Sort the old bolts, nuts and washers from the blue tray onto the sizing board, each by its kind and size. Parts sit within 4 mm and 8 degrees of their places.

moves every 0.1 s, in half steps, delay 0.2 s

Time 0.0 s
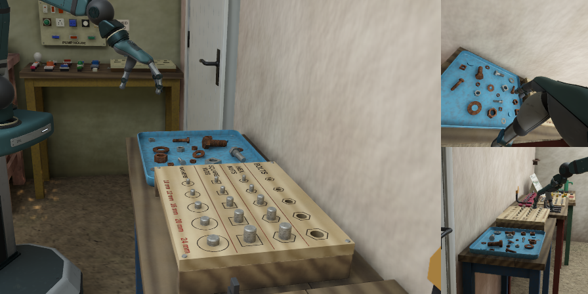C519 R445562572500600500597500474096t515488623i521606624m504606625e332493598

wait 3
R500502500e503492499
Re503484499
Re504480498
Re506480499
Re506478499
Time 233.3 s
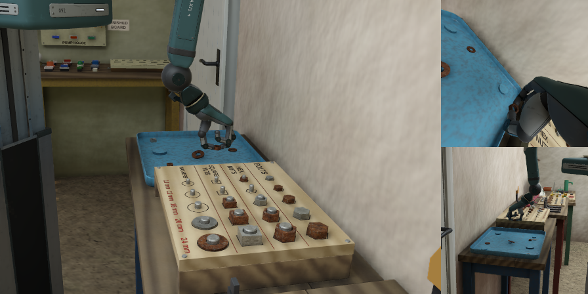C519 R504596532504600494596498529006t518531606i518561608m507544565e479456527

R532486396500528500500
R532488396500528500500
R532490396501526498500
R530494395501526498500
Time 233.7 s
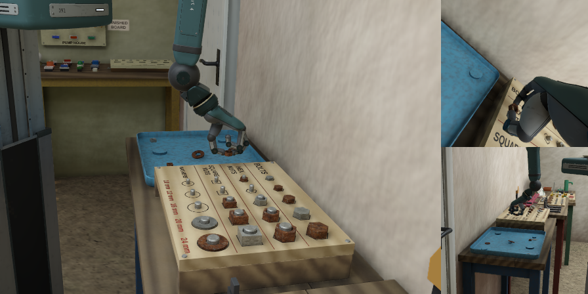C519 R511592511502600494600498509006t518531606i518561608m507544565e481452510

R530496395500524500500
R529498396500522500500
R527500407501520498500t499502499i501495497m500501499
R521504422501516498500
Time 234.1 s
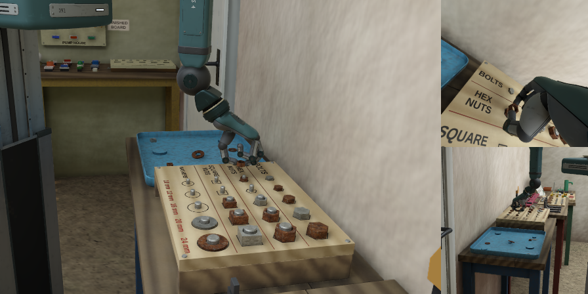C519 R518591490501600494599498490006t518531606i518561608m507544565e480451496

R514512447500510500500
R509518470498506499500
R503514485
hold
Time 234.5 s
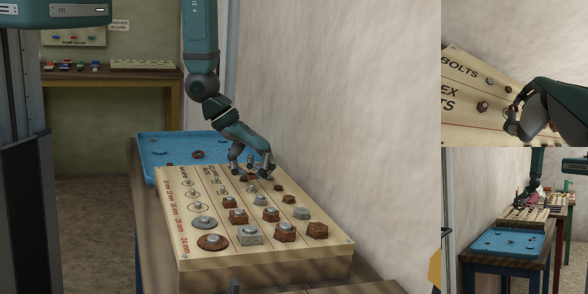C519 R522593476501600495598498479007t518531607i518561608m507545564e478454486

hold
hold
R500508500
R500516500
R500522500503502499500
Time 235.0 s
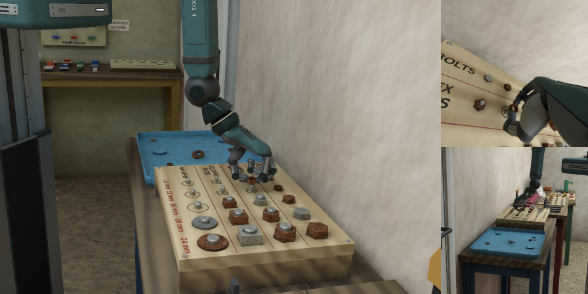C519 R522594475502600494598497479007t518531607i518561608m507545564e478456485

R499522502503504499500
R500516500507510497500
R500508500511516495500
R498504499512516496500
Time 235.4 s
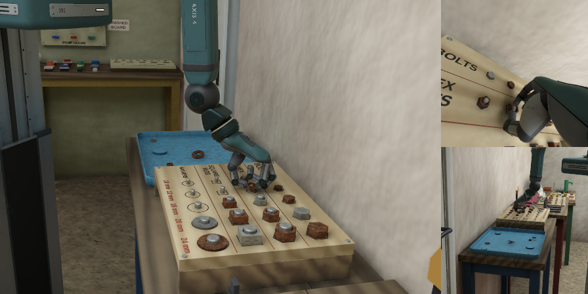C519 R522598475502600495597497477007t518531607i518561608m507545564e479460485

R498500499508512498500
R500500500506506499500
hold
hold
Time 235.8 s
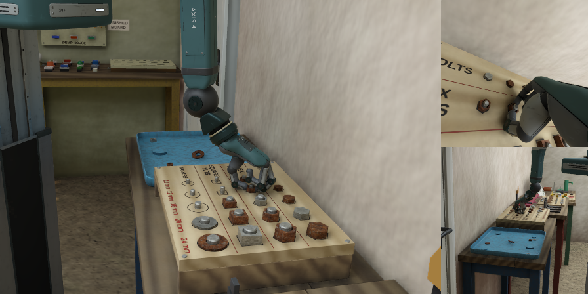C519 R522600475504600502594497467007t518531607i518561608m507545564e479461484

R500500500500500500500
Rt499501499i501496498
Rt500501500i500499500
Rt500499500i500501500
Rt500496501i500503500
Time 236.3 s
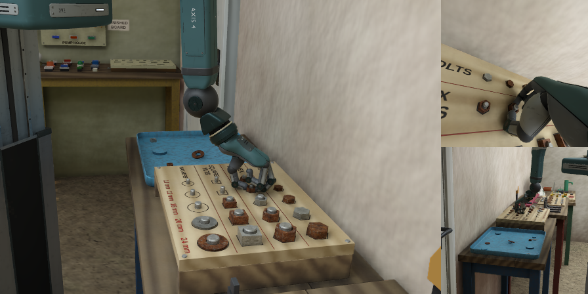C519 R522600476504600503594497466007t518531607i518561608m507545564e479461484

Rt500494501i500505500
Rt499494500i499507500m500499504
Ri499504499m500499507
Rm500499507
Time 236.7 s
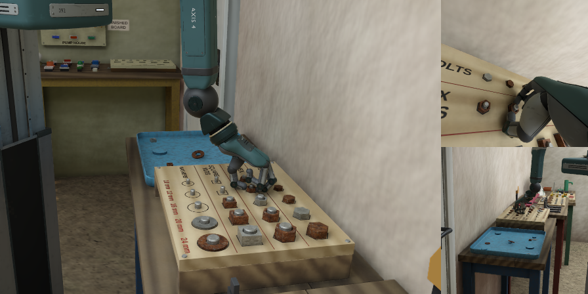C519 R522600476504600503594497466012t518528607i518564608m507545564e479461484

Rt500501500m500500506
Rt500501499
hold
hold
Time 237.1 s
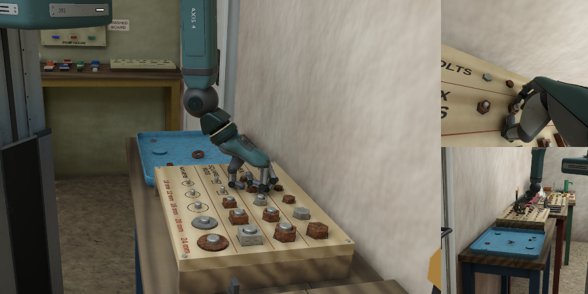C519 R522600476504600503594497466017t517524607i517568607m507544572e479461484

R499482502t499495500i499505500
R500468507500498500500
R499470526497492501500t500496500
R497482551497484501500
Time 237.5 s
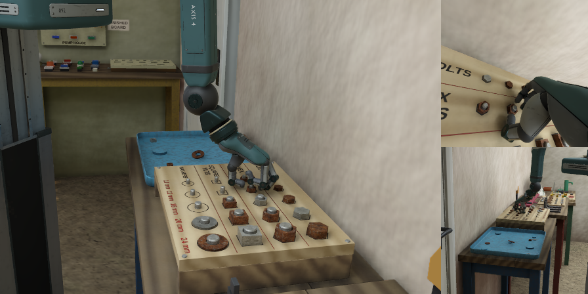C519 R522597476504600503594497466019t516523606i517571607m507544574e478460484

R498490578496478502500
R498492595494472501500
R497494609494468501500
R496496613494466501500
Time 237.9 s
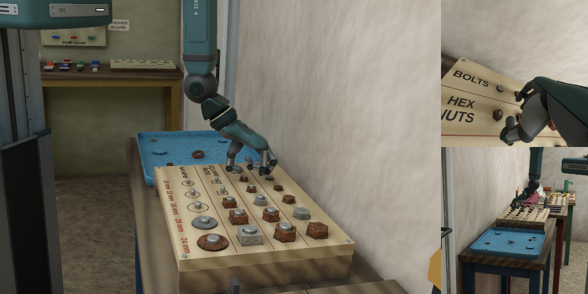C519 R522593488503600501598497479023t517520606i517573607m507544574e479455491

R496496613494464501500
R498496614493464500500
R497498616494466501500
R495500618496466499500
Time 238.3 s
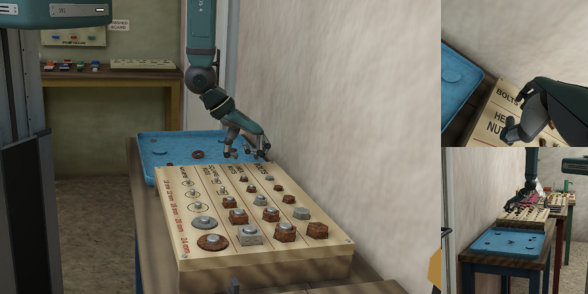C519 R521592511503600496600497504023t517520606i517573607m507544574e481453506

R495500618494466498500
R495500615494466498500
R495502615494466498500
R495506615494466498500
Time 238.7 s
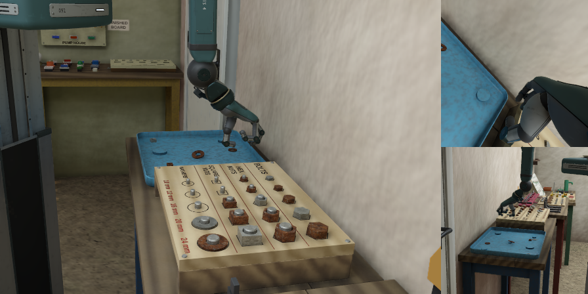C519 R520592535505600492595497530023t517520606i517573607m507544574e480453522

R495510615494468498500
R493516614494468498500
R492522613494470498500
R493526611495470497500
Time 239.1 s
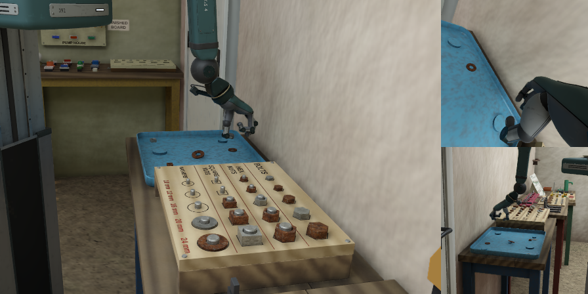C519 R519594558508599489585499552023t517520606i517573607m507544574e476455537

R494532609495472497500
R493536606497474498500
R494538595497476498500
R494540580498480496500
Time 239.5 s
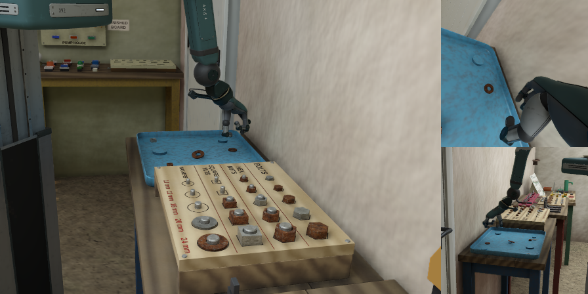C519 R518600581513598487572500570023t517520606i517573607m507544574e471462550

R496544553499488497500
R496542524
R498526506
R499508502
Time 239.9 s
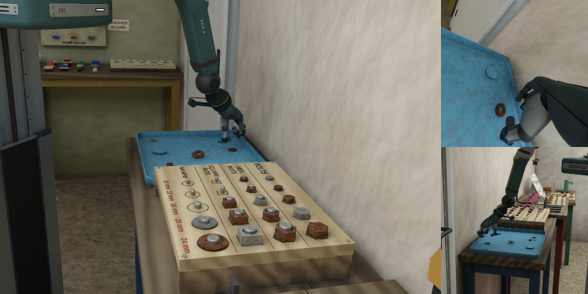C519 R517609595516598487563501578023t517520606i517573607m507544574e467474558

hold
hold
R500514500
R500526500
R500530500
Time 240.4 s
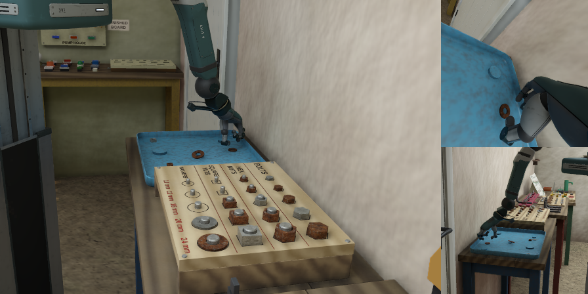C519 R517612595516598487563500578023t517520606i517573607m507544574e466478558

R500524500
R498514499
hold
R498502499500498500500i500501501
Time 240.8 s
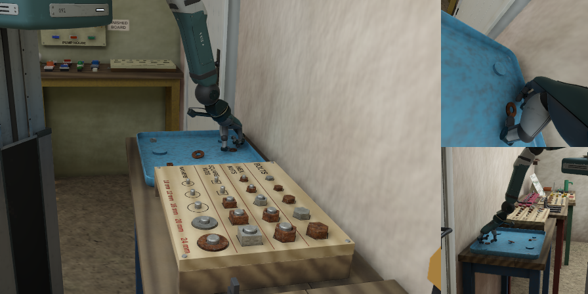C519 R517617595516598487563500578023t517520606i517573607m507544574e466483558

hold
hold
R500502500500500500500t500505500i500496501
hold
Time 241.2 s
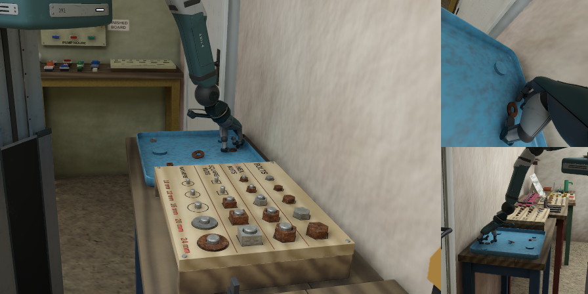C519 R517617595516598487563500578023t517520606i517573607m507544574e466484558

R498502499i500495500
Rt500502500i500495500
Rt500502500i500495500
Ri501495500
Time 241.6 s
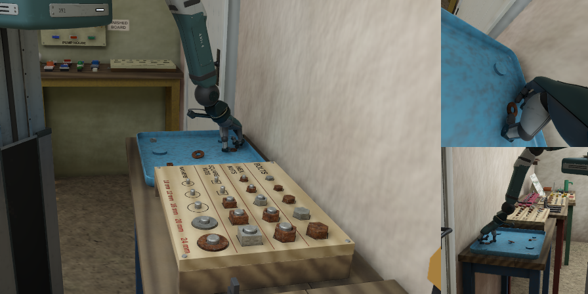C519 R517617596517598487563500578016t517525606i517569607m507544574e466484558

Ri500498500
hold
Rt500502499i500498499m500500497
R501496498
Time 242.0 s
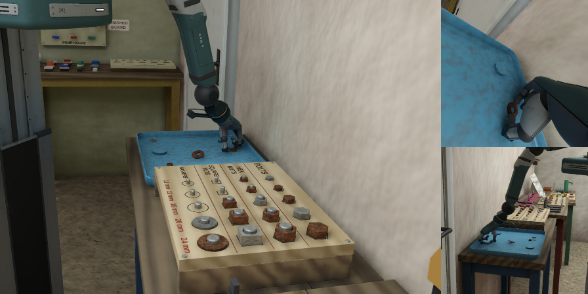C519 R517617596516598487563500578014t517525607i517566607m507544574e466484558

R501488498t501503498i501496499m500500497
R500478500t501504499m500500497
R500470500i501495499m500500497
R500464500
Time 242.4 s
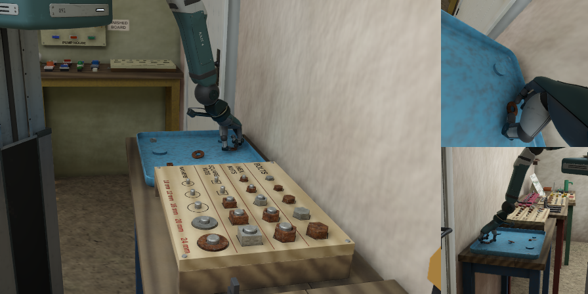C519 R517616595516598487563500578013t517526606i518566608m507544571e466483558

R502464501m500500497
R500478500
Rt500504498m500500497
hold
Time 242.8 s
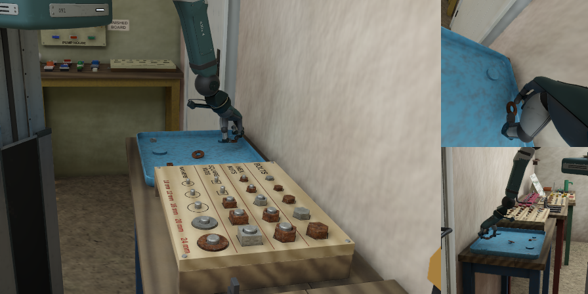C519 R517609596517598487563500578013t518526607i518566608m507544567e466476558

Rm500500497
R499498497
R496496481500502500500
R492492461500506500500
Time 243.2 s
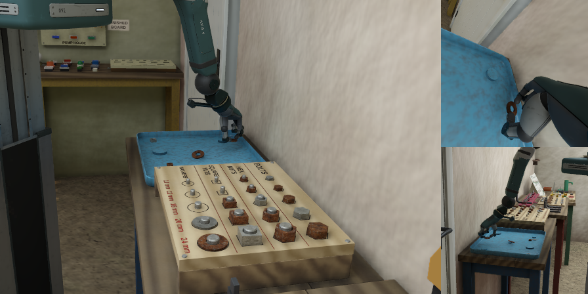C519 R517609595516598487563500578013t518527607i518566608m507544564e467475558

R486488435500510500500
R482484416500512500500
R480480402500516500500
R480480394500518500500
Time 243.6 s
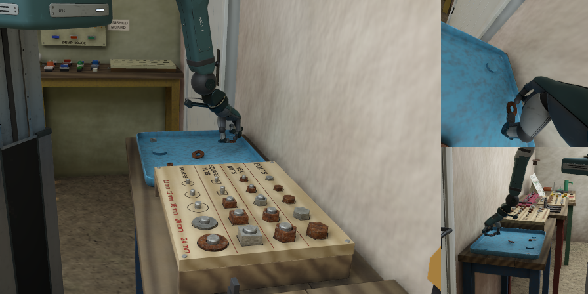C519 R515607585516598486567500575013t518527607i518566608m507544563e468471556

R479480392500520500500
R479480392500520500500
R477480391500522500500
R478482389500522500500
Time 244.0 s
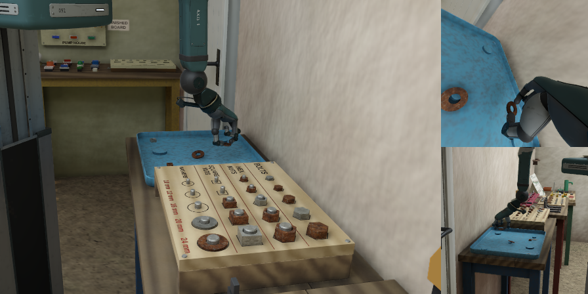C519 R510602564514598485576499565013t518527607i518566608m507544563e473464547

R478482389500524500500
R478482389500526500500
R478480389500526500500
R478480389500526500500
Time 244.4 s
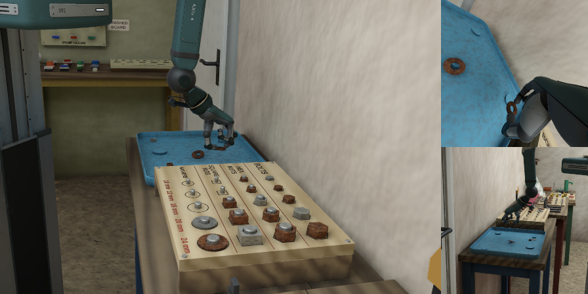C519 R505598541512598484586498551013t518527607i518566608m507544563e478459534

R478482389500528500500
R478484389500530500500
R477486388498530499500
R477488388498530499500
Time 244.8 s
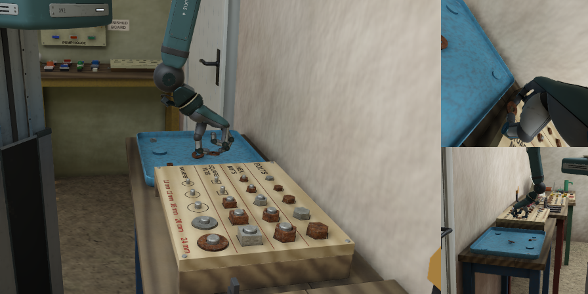C519 R501594518508598482595498532013t518527607i518566608m507544563e481455518

R477492388498532499500
R475494387500532500500
R475496387500532500500
R477498391500532500500
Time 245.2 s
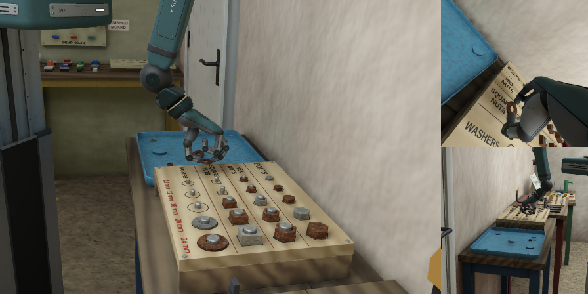C519 R496592495505598481599497510013t518527607i518566608m507544563e480453499

R479500399498528499500
R482502413498524499500
R485512439500518500500
R490520464500510500500
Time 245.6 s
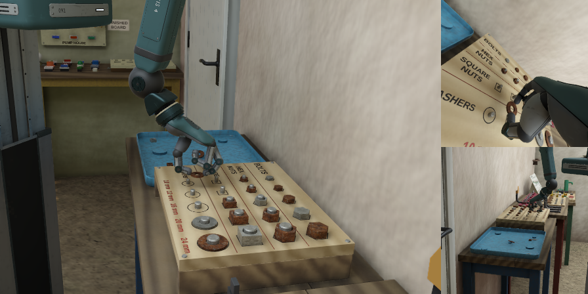C519 R491592474501598480599497488013t518527607i518566608m507544563e476453480

R497516483
R499506494
R498500499
hold
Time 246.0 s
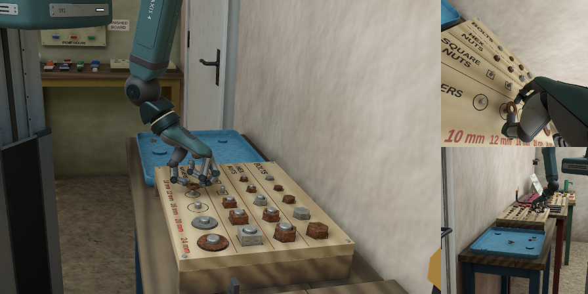C519 R490595467499598480598497481013t518527607i518566608m507544563e474456473

hold
R500508500
R498518499
R498522499
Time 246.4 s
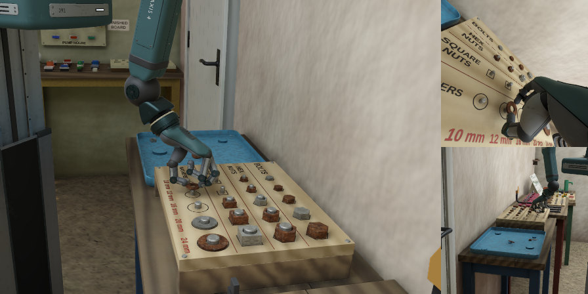C519 R490595467499598480598497481013t518527607i518566608m507544563e474456473

R500520500
R500512500t499503498i501494497m500501500
hold
R500500500
